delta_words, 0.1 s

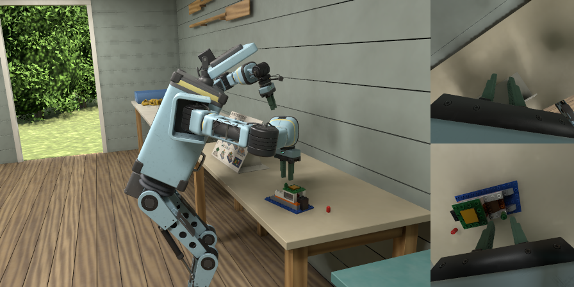R 280 509 1500, 0 100 0, -54 0 84, 33. L 301 289 2011, 31 95 1, -44 15 -88, 24. Base. Camera 615, -1 23 97, 100 4 0

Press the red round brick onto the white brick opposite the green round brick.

R right 27 up 3 near 27 tipaway 0 L right 0 B500500500
